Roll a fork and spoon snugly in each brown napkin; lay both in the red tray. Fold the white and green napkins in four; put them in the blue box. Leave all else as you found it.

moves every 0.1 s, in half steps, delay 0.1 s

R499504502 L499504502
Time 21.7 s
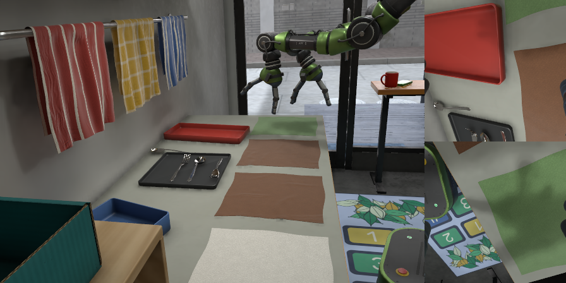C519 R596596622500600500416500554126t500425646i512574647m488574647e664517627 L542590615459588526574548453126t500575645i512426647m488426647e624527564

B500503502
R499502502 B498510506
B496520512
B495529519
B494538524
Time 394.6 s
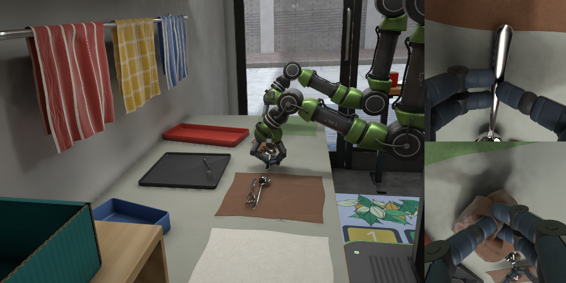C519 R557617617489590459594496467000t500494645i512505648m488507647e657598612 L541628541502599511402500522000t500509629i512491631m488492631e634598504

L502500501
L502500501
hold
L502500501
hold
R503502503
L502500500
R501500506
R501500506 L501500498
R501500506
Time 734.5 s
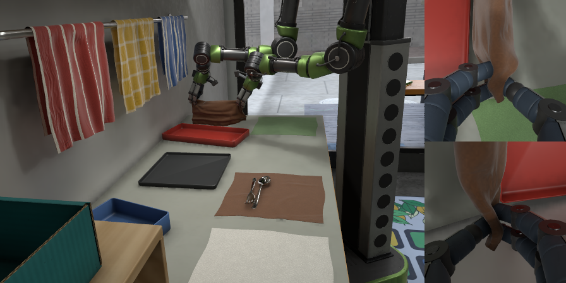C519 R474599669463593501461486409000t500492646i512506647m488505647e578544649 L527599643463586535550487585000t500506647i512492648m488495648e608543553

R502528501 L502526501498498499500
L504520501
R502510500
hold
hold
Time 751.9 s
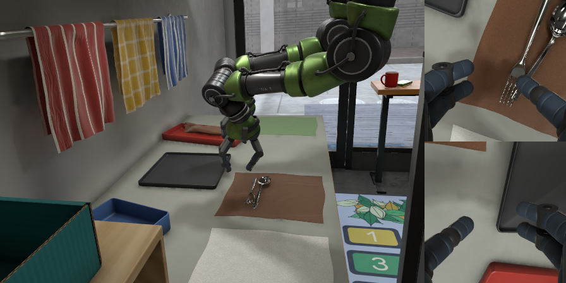C519 R514606547481598510402481498042t500470646i512529647m488529647e591526534 L512606489488598513599512501041t500530646i512471647m488471647e570526434

R509538453490518486500 L475538446488518493500
R511538452490518486500 L477538446488518491500
R511536452490518486500 L475538446488520493500
R511538452490520486500 L476538444488520493500
R511538452491520488500 L476538444488518493500
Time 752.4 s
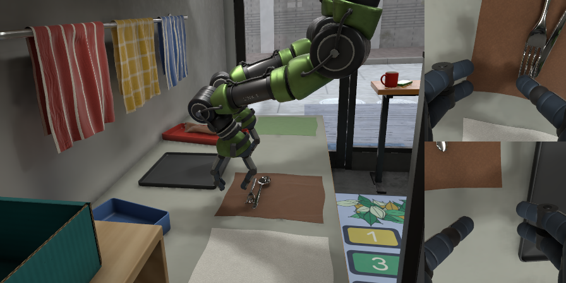C519 R516615537492600505401491513042t500470646i512529647m488529647e583524533 L506615477495600507599506487041t500530646i512471647m488471647e561524437

R510536455491518488500 L477536448490518492500
R509526467494512491500 L485524462492512494500
hold
R503502493498502499500
R504498499
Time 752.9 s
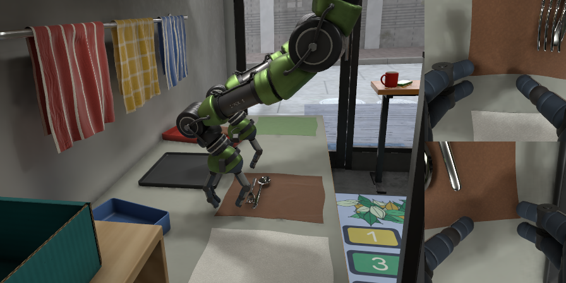C519 R518621529500600501403500523042t500470646i512529647m488529647e575521532 L502621468500600501597500477041t500530646i512471647m488471647e552521440

hold
hold
R502500500
L500500500
L500498502
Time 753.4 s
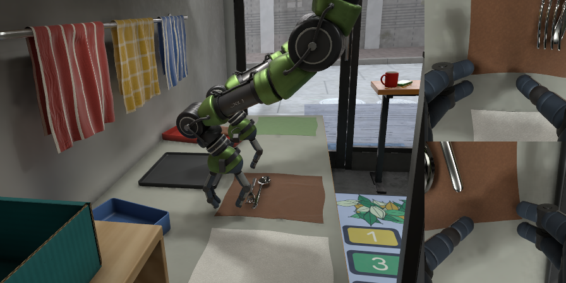C519 R518621529500600500403500524042t500470646i512529647m488529647e575521532 L502621468500600500597500476041t500530646i512471647m488471647e552521440

L501498504
hold
hold
hold
R504506501 L502506501
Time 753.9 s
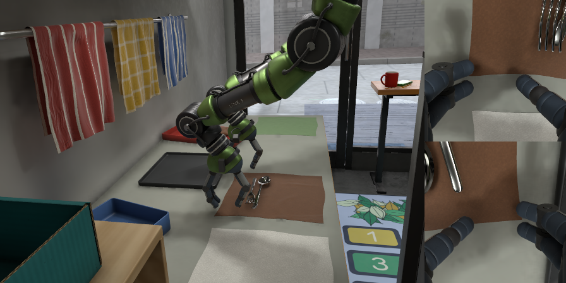C519 R518622529500600500403500524042t500470646i512529647m488529647e575521532 L502621468500600500597500476041t500530646i512471647m488471647e552521440

R505516503 L502514501
R507522503 L503522503
R507522503 L503524503
R505518503 L503520503
R502514501 L504516501
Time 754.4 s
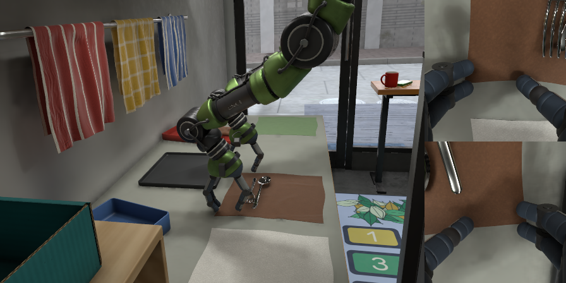C519 R519625529500600500403500524042t500470646i512529647m488529647e573520532 L502625469500600500597500476041t500530646i512471647m488471647e549519442

R502512501 L502512500
R504510499 L502510500
R502506500
hold
R502502500
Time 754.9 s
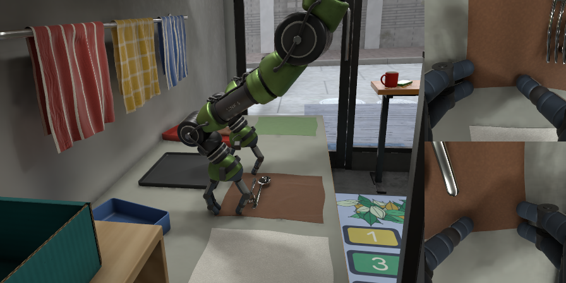C519 R519628530500600500403500524042t500470646i512529647m488529647e570519532 L502627469500600500597500476041t500530646i512471647m488471647e546518443

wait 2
Lt500501500
hold
Rt500501500i500501500
R504500499t500505500i500495500m500495500 Lt500495500i500505500m500505500
R506500499 L506502499
R508502498t500505500 L510502498i500505500m500505500
R510502498t500506500i500495500m500495500 L512502497t500494500i500505500m500505500
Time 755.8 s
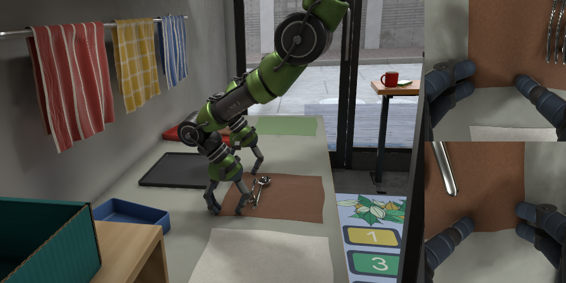C519 R519628530500600500403500524038t500472646i512526646m488526647e570519532 L502627469500600500597500476037t500528646i512474647m488473647e546518443

R510502498i500495500m500495500 L512502497t500494500i500505500m500505500
R510502498t500506500m500495500 L512502497t500494500i500505500m500505500
R510502498t500506500i500495500m500495500 L510502498t500494500i500505500m500505500
R510502498t500506500i500495500m500495500 L510502498t500494500i500506500m500505500
R510502498t500506500i500495500m500495500 L508502498t500494500m500505500
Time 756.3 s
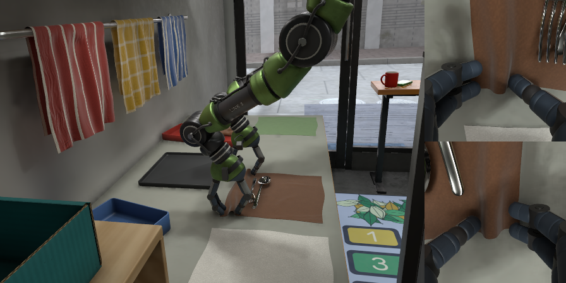C519 R521628529500600500403500524026t500478646i512521646m488520647e572520532 L504627469500600500597500476025t500521646i512479647m488479647e548519442

R508502498t500506500i500495500m500495500 L508502498t500494500i500506500m500505500
R508502498t500506500i500495500m500495500 L508502498t500494500i500506500m500505500
R508502498t500506500i500495500m500495500 L510502498t500494500i500506500m500505500
R508502498t500506499i500495500m500495500 L510502498t500494500i500506500m500505500
R508502498t500507499i500495500m500495500 L508502498t500493500i500506500m500505500
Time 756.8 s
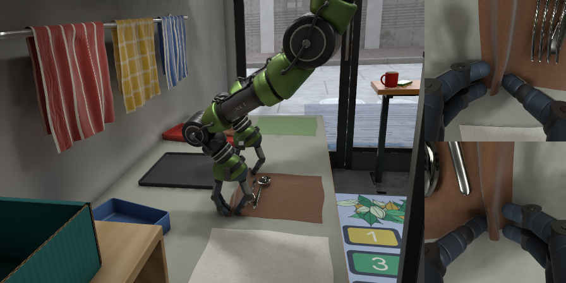C519 R522627529501600500403501524013t500484646i512514647m488513647e574521532 L505627468501600500597499476011t500515646i512487647m488486647e550520441

Rt500506500i500495500m500495500 L506502499t500494500i500506500m500506500
Rt500505500i500495500m500495500 Lt500499500i500506500m500506500
Rt500505500i500495500m500495500 Lt500500499i500506499m500506499
Rt500506500i500495500m500495500 Li500506499m500506499
Rt500506500i500495500m500494500 Lm500506500
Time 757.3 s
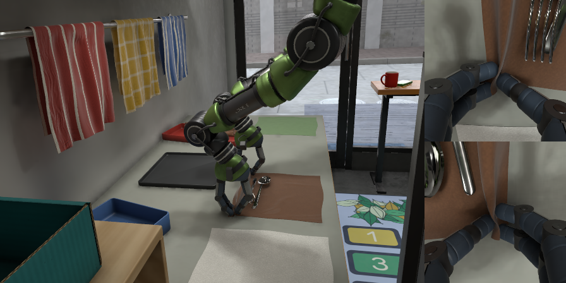C519 R523627528500600500403500524000t500491646i512508647m488507647e576521532 L506627468501600500597500476000t500510646i512495647m488493647e551521441

Rt500501500i500494500m500494500 Li500504500
Rt500503499i500498499m500497499 Lt500499499i500501499m500501499
Rt500509496i500494497m500493497 Lt500493498i500505498m500504498
Rt500515493i500491495m500490494 Lt500488495i500509496m500507496
Rt500518492i500488495m500487494 Lt500485494i500511495m500510495
Ri500489495
